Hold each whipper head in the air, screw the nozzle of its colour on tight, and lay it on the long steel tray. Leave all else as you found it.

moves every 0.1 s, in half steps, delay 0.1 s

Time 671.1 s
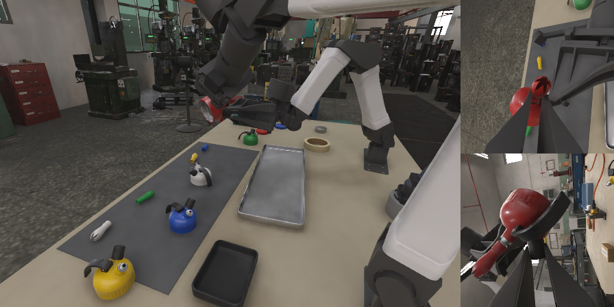C525 R489537388449482416485598488017 L497520390468560573567569472013

L508496501521482501500
R504470501498502512500 L505496504515488501500
hold
hold
R504470501498502512500 L512522491479516494500
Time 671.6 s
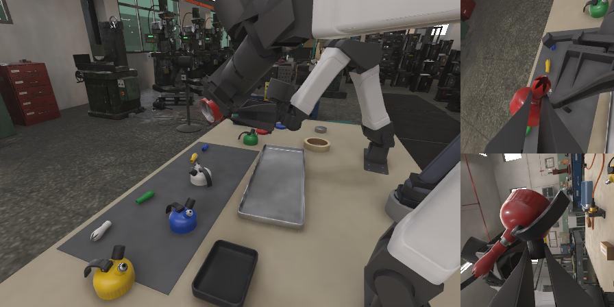C525 R489537388450483415485598489017 L498520389460552575568572487013

L521544478453536489500
L525546471433554486500
R504472501498502510500 L526546469423566485500
L522540474431564486500
L514534478443554488500
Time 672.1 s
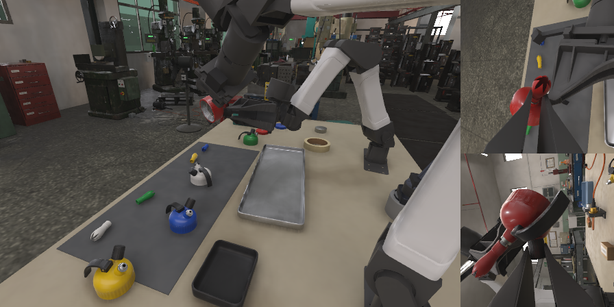C525 R489536388450482415485598489017 L497520389471565570566567466013

L510530484456538493500
L506524494467526497500
L513514500482514498500
L517504506491508497500
L513502505495504496500
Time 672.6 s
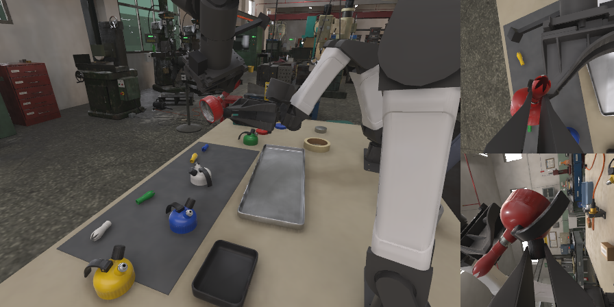C525 R489536388450482415485598489017 L497521390486579560557556440013

hold
hold
hold
L515482501502498501537
R497474501498504510500 L515460501508494507500
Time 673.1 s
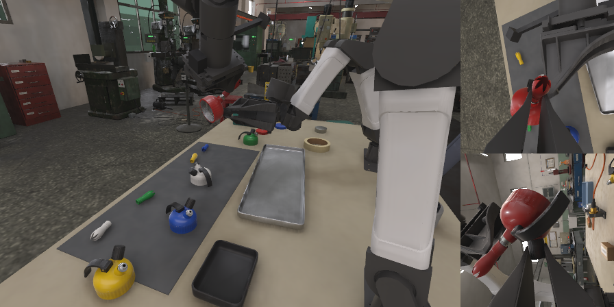C525 R489536388450482415484598489017 L497521390486579559557555439013

R471476504502522513500 L507434505519488519500
R438476505503542514500 L490408505533478533500
R414468509506562519500 L467386497542462549500
R399460508510574520500 L446378485547444557500
R398458512513580522500 L428386470544422556500
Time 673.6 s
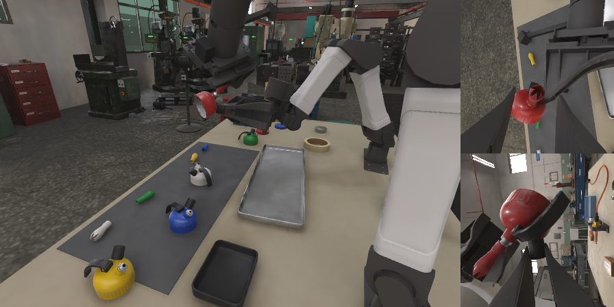C525 R484534387441481422480598491017 L497513390474572565555566449050

R407460517517582519500 L418402457539404550500
R422462516520578516500 L421424453531394537500
R438464514519570513500 L429448455523394523500
R457468506515554512500 L439474474513414511500
R471472498 L444500495504438501500
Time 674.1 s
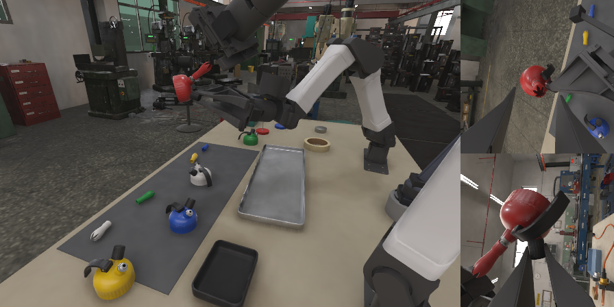C525 R471527386418479447471595507017 L490501385433552553552584484050

R482482496508522507500 L445524510497466497500
R489488496504510506500 L446540525495486496500
R491490495 L458546523493496495500
L470536517495500496500
L479520511
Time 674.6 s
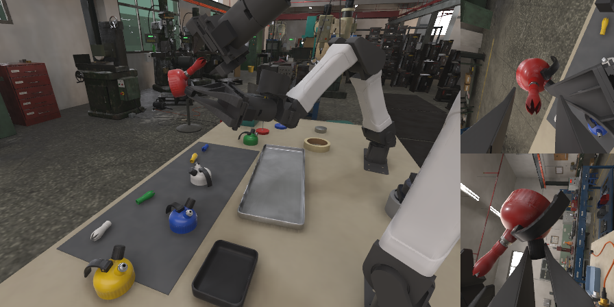C525 R469525386413479455471595513017 L483505387425553540555583492050

hold
hold
hold
L495504496499502504464
L499500485495508509500
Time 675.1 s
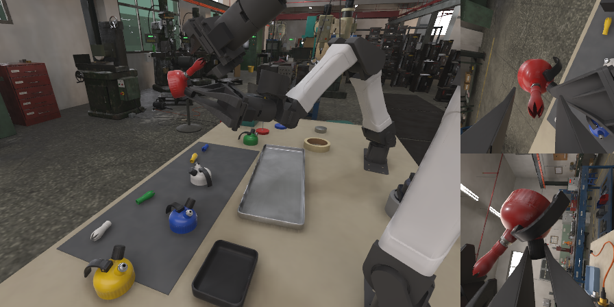C525 R469525386413480455471595513017 L481506387425553540555583493049

L504516478461530520500
L507530475422554534500
L509528476386576550500
L506520477360592564500
L499512480345602571500
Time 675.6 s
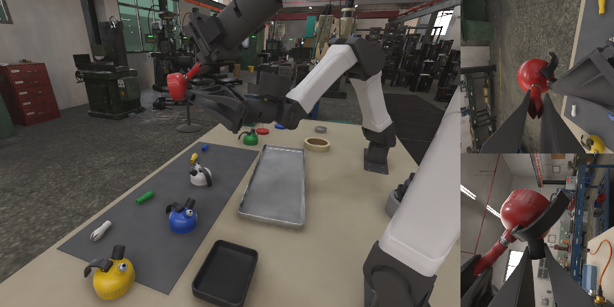C525 R469526385413481454472595514017 L481508385425553539540584462017

L492508482339608576500
R497484503499502508500 L487502483335610579500
R497484501 L485496484337610581500
L483488489337612586500
L481480493341612587500
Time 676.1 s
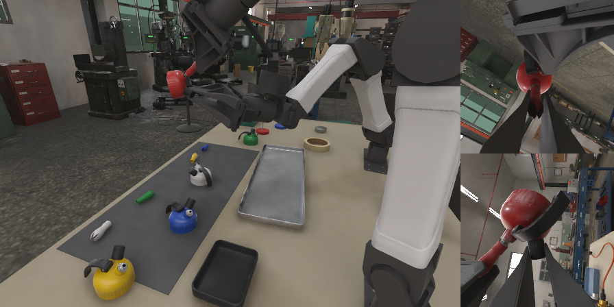C525 R469525386413480456471595513017 L481509385426555538473528408017

L482464496343610592500
L487450500346610596500
L489446507348610596500
L491450514349612594500
L497462514350612591500
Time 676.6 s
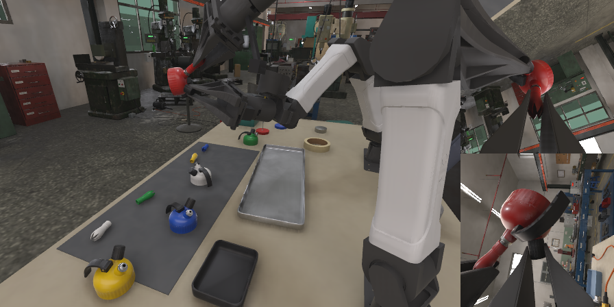C525 R469524387413478457470594513017 L480507384424553538435439455017

L506470513355608584500
L510474514384586567500
L512478515421562548500
hold
hold
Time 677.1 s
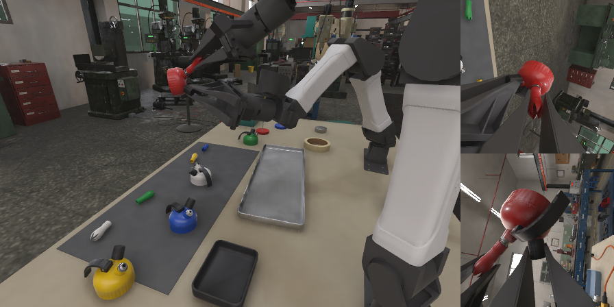C525 R469524387413478456470594513017 L480505384423551538461415535017

L521508518523496483519
L527530518562468457500
L524532515600438434500
L513528511626414422500
L505524515639402414500
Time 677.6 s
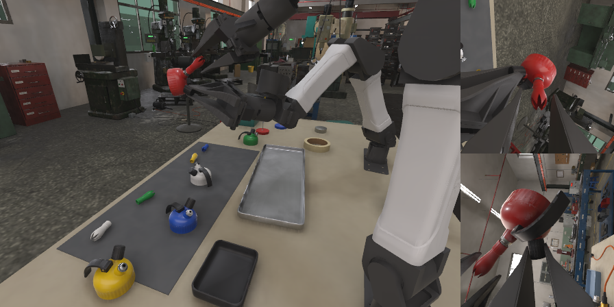C525 R469524387413478456470594513017 L481505386425551541451415517036

L503522516647396411500
L499510521653396411500
L498496529659398413500
L503484527663400414500
L507476517665402415500
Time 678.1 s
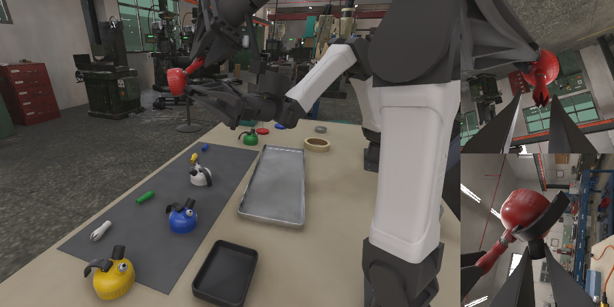C525 R469524387413478456470594513017 L480505387424550542438465430036

L507474511665402413500
L506466506669400414500
L506456502673398416500
L501450503674396418500
L496460494673394420500
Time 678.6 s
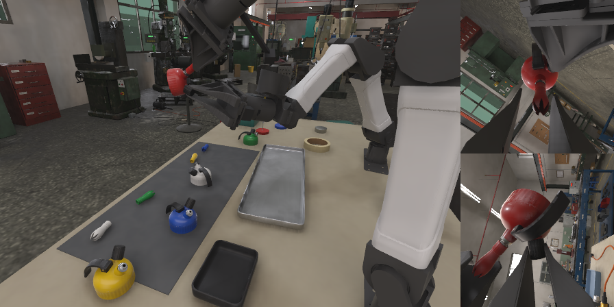C525 R469524387413478456470594513017 L480505386424550541490553416036

L490474486664396423500
L488480487632416439500
L486476491596440458500
hold
hold
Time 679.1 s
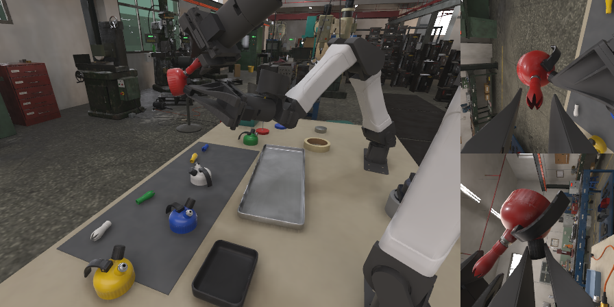C525 R469524387413478456470594513017 L480506385423551539545586477036

L512502502485514507479
L528534504436546524500
L524538498393570542500
L513530492364588557497
L504526489345600565500
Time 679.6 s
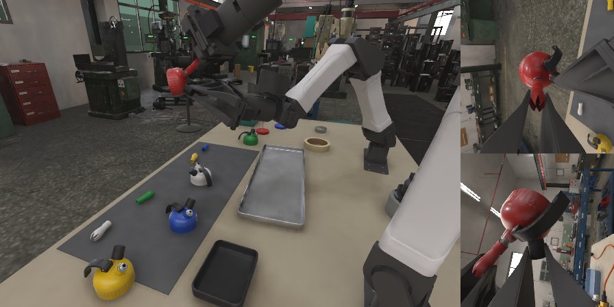C525 R469524386413478456470594514017 L480506385423550539537585463017

L500520487334606572500
L498516489331610575500
L495510490330612577500
L492502493329612579500
L491494497332612584500
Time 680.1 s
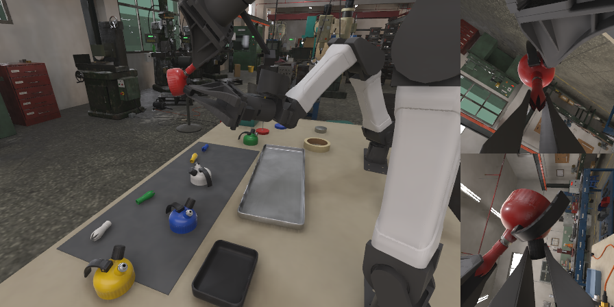C525 R469524386413478456470594513017 L480506386423552539473529408017

L491480497334610589500
L492468499339608593500
L492462504341608594500
L493462508343608594500
L497466508343608592500
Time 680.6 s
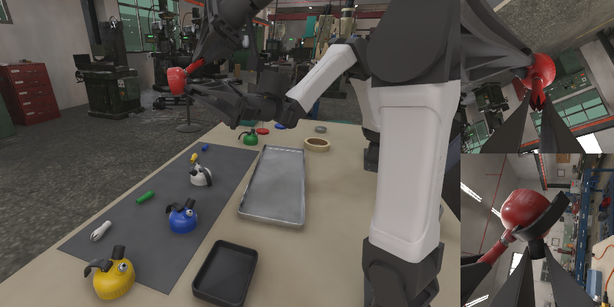C525 R469524386413478456470594513017 L480505386424551540435439454017

L504470508351604589500
L505470508383582571500
L504470508420558552500
hold
hold
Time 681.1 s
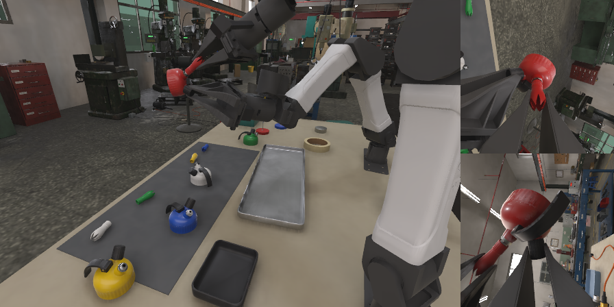C525 R469524386413479456470595513017 L480506386424552539462416537017

L506500502524488487519
L510526497562456458500
L511532500599428438500
L511530506625410424500
L509528516639400416500
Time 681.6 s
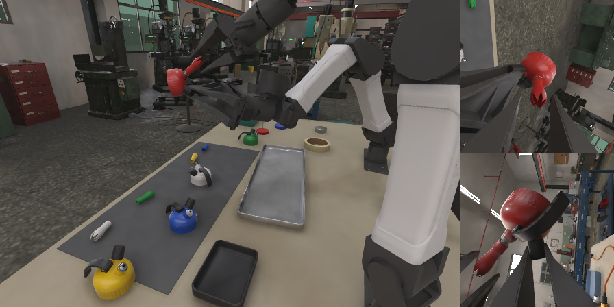C525 R469524387412479457471595513017 L481505386425552540451415518036

L507526517646396412500
L502510524655396413500
L499496532660398415500
L503484527662398416500
L506474519665400415500
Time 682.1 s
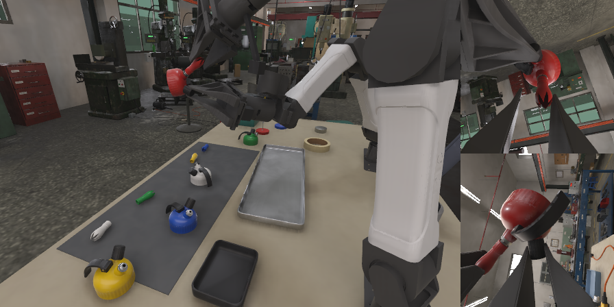C525 R469524387412479457471595513017 L479505388425551542437463431036

L505470515667400416500
L505462508668400416500
L507458505672400418500
L501456503674396418500
L496462494673392420500
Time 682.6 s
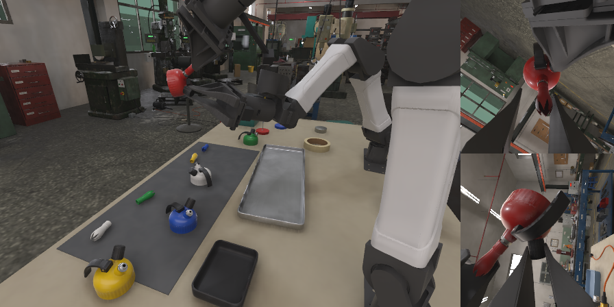C525 R468525387412479457471595513017 L479505387424551540489551415036

L492472487666394424500
L490476488634414440500
hold
hold
hold
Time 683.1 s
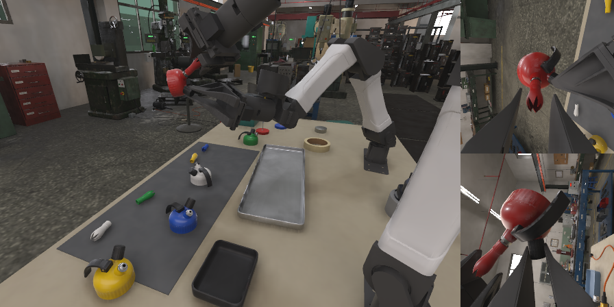C525 R468525387412479457471595513017 L479506385423552538545586476036

L502504494485514507479
L514538490435544521500
L516544486392572540500
L507532486364588557500
L502526488347600566500
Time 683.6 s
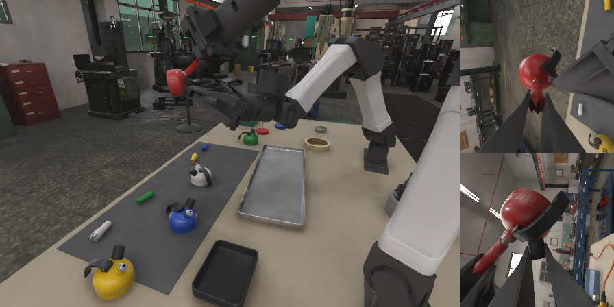C525 R469525386413479456471595514017 L480506385424552539537584461017

L498522487338606571497
L492514487334610576500
L490506488333610580500
L488498491332612582500
L487490495335612585500
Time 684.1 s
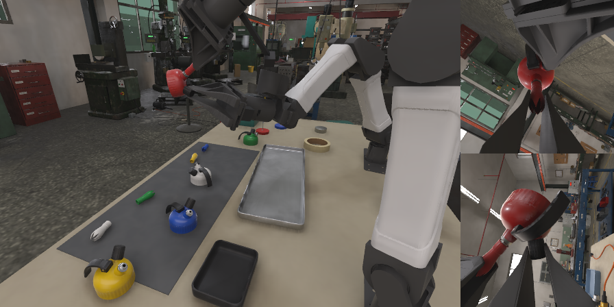C525 R468525386412479456471595513017 L480507386425553539472528408017

L488474498338610588500
L491460501345608593500
L492456505347608594500
L493456512347608594500
L498466512347610594500
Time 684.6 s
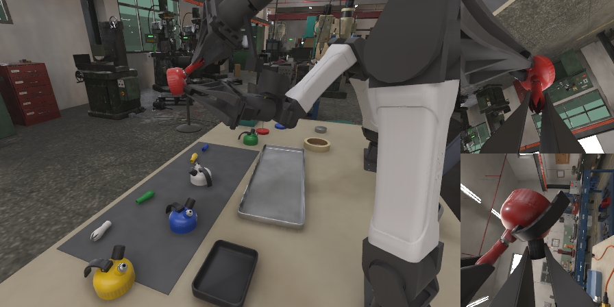C525 R469524387412478457470595513017 L480506386424553539434439455017

L506470513354606588500
L509472512385586571500
L508472513420560550500
hold
hold
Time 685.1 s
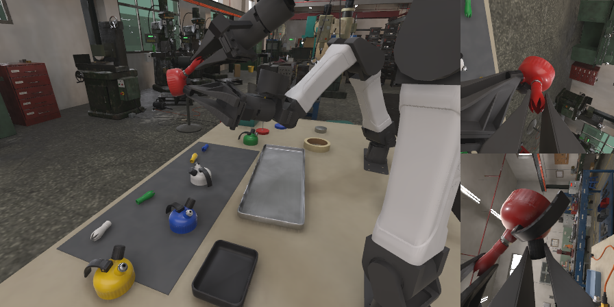C525 R468524387412479457470595513017 L480506386424552539462416537017

L517506512522490487519
L524532511558462457500
L520538509595432437500
L509534510623412423500
L503528514637400415500
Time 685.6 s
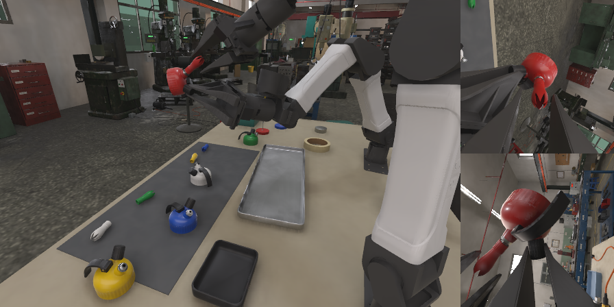C525 R468524387412478457470595513017 L481506387425552540451415519036

L501522515646394412500
L496508522653394413500
L495492530658396415500
L501482526662398416500
L504476518662398416500
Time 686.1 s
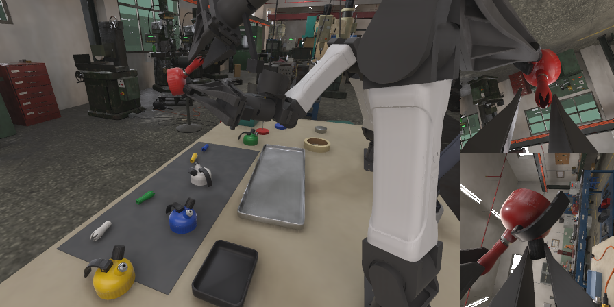C525 R468524387412478457470595513017 L479505389425551542437463432036

L505476510663400414500
L505470504667398416500
L510468502671400415500
L508466503673400416500
L501468496673396420500
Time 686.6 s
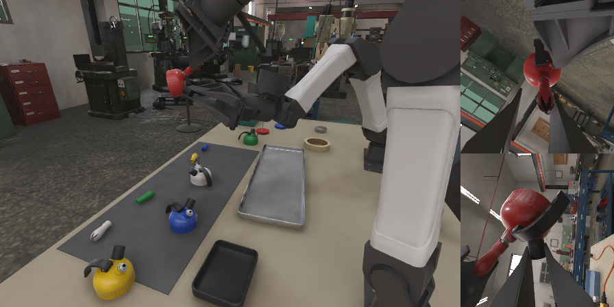C525 R468525387412479457471595513017 L478505388424551540489550414036

L493472489666394424500
L491474488634414442500
L489470494597440461500
hold
hold
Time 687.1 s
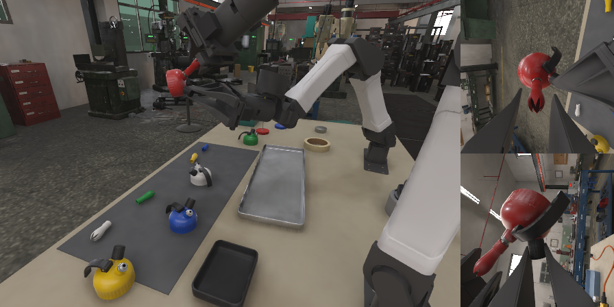C525 R468525387412479457471595513017 L479506386424552538545585474036

L502502494485514507478
L515532488436546519500
L512534485396572541500
L507526486366590558500
L502522488348602566500
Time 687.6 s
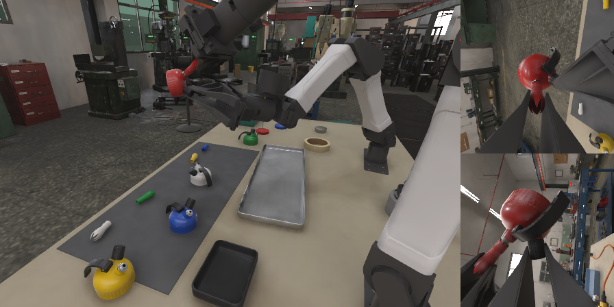C525 R468525386413479456471595513017 L479506386425553539537583459017

L498518487340608572500
L493512485336610577500
L490504486335612581500
L486496491336612583500
L485488495337612586500
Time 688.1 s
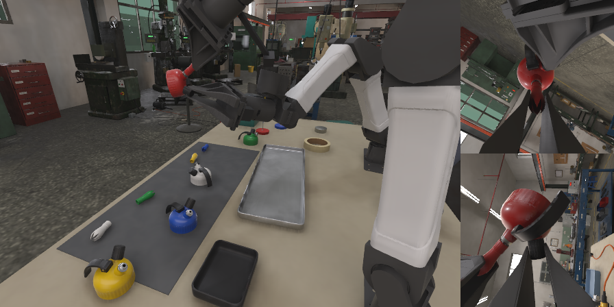C525 R468525386412479456471595513017 L479507386425554539471526408017

L485472499342610590500
L489458502349608594500
L489452507351608595500
L491456512351608595500
L495456515352608593500
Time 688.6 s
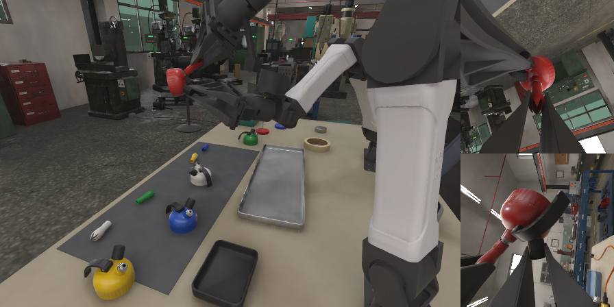C525 R468524387412479457471595513017 L479506386425553539434439456017

L500458517352610593500
L508470520350612591500
L515480523356612586500
L515484523388592568500
L515486523423566549500
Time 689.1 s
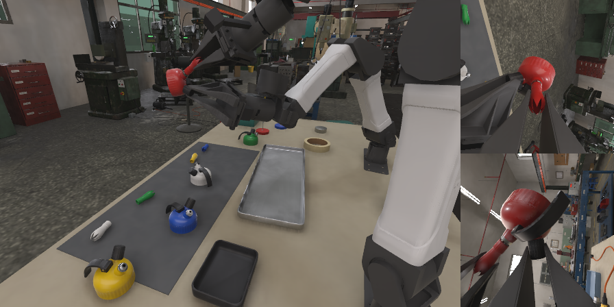C525 R468524387412479457471595513017 L479506386425552540471419551017

hold
L513488522477528515500
L513488522
hold
L515494518504508499519
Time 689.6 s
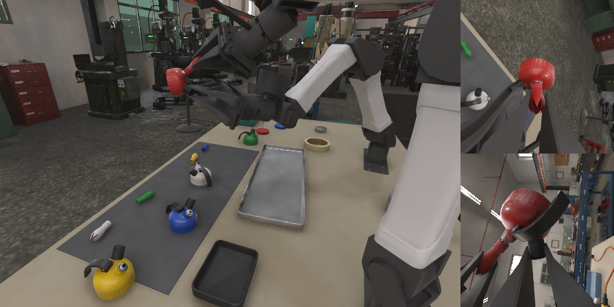C525 R468524387412478457470595513017 L479505387424552540494433574017

L517516511531486479500
L519526507544472467500
L516528504544470467500
hold
hold
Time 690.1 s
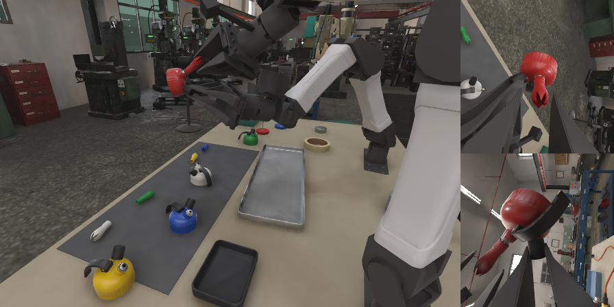C525 R468524387412478457470595513017 L481507387426552541482425563036

hold
hold
hold
hold
L505506508
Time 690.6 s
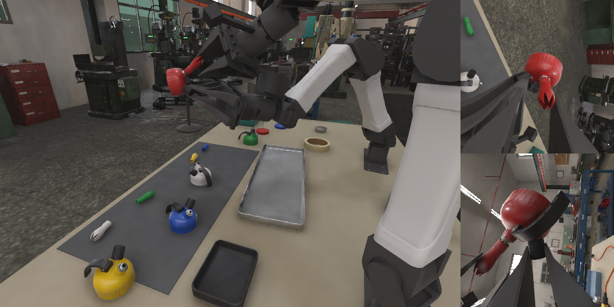C525 R468524387412478457470595513017 L481508386426553541476422558036

L502504505501502498500
L499500502500500500500
L500500500
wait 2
L492482505472526520478
L487466508446546538500
L487468506441550538500
L490472505452542532500
hold
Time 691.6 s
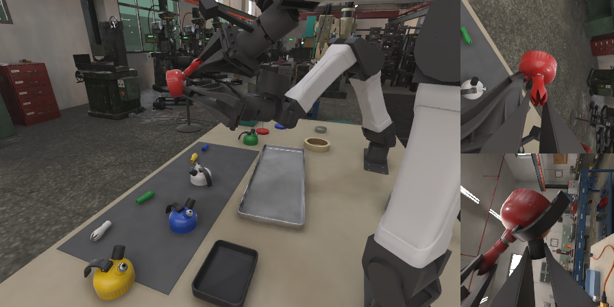C525 R468525387412479457471595513017 L480507387426553541488430570017

L492470504
hold
hold
hold
L490496486535472485519
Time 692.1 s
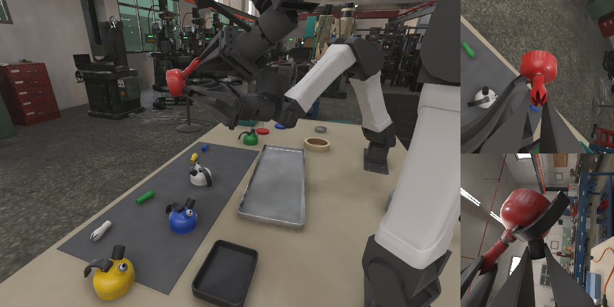C525 R468525388412479458471595513017 L480507388427555542501440580017

L490516480567442461500
L495526483602416437500
L499528496625398420500
L503530503638390412500
L509530505642386407500
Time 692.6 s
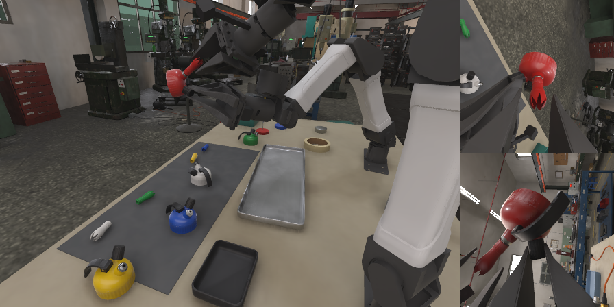C525 R468525387412479457471595513017 L479507387427554542473421555036

L509528505647386406500
L508522507649386405500
L507516511651386406500
L505508517653390406500
L506492519656394410500
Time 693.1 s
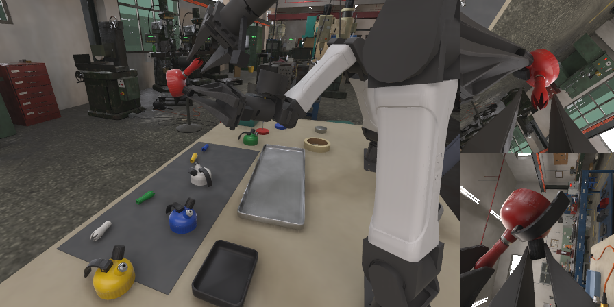C525 R468525387412479457471595513017 L478506388427553543432438461036

L507478517659396413500
L505470517661398413500
L505462510665396415500
L508462501665394413500
L506462496661396418500
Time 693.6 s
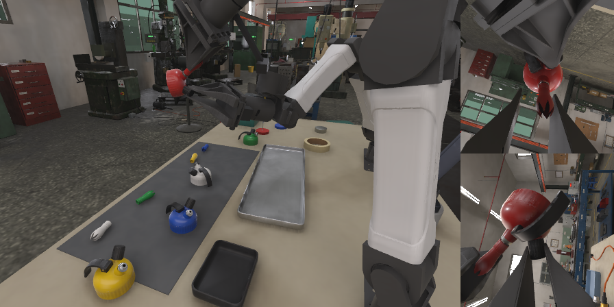C525 R468525387412479457471595513017 L477507389426553542464522409036

L504464499632416435500
L501466504
hold
hold
L510514489480510508479
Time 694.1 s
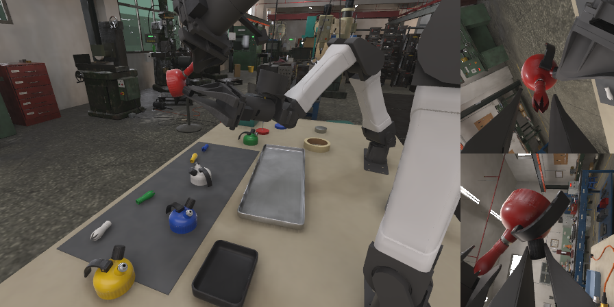C525 R468525387412479457471595513017 L478505387426552542519576438036

L522548470431536526500
L515542469391562548500
L501522473366584566500
L498510482348598575500
L492500493338606578497
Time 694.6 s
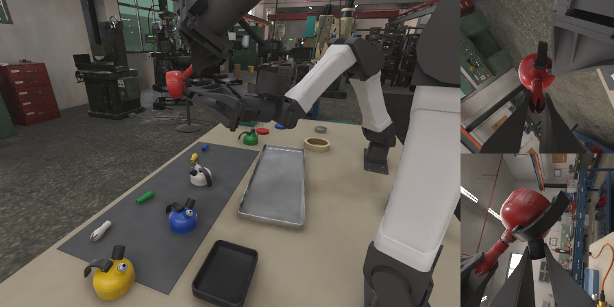C525 R468525386413480456471595514017 L479508385425552539501560420017

L485490501340606583500
L483478507343606588497
L486466503346606591500
L490458498348606592500
L491456501348606592500
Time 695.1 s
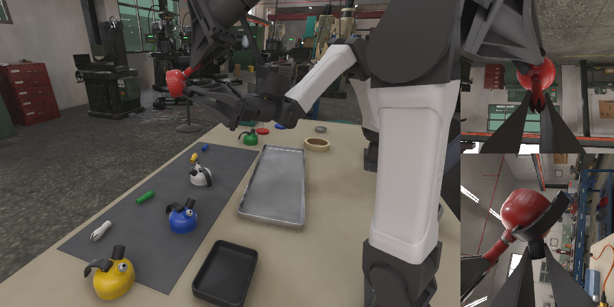C525 R468525386413479456471595513017 L479507386424552539442475422017

L492458505347604594500
L495458509347606594500
L500458511347606594500
L507466515350610592500
L513476517356610586500
